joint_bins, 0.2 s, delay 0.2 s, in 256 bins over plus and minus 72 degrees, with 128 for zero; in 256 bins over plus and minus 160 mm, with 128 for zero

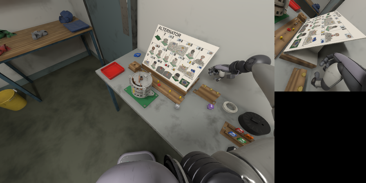R joints 116 83 64 69 -70 -58 -30, 498 -507 169, 0 -1 -100, 98 19 0, 12, tips 14 22 91, 14 57 92, 5 36 63, -8 34 56. Torso joints 810. Base. Head -6 54. Camera 123 -11 613, 58 -5 -81, -10 -100 0

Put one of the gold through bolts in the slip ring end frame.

128 128 127 128 129 129 128 40 128 128 128 128 128 128 128 128 128 128 128 128 128 128 128 128 128 128
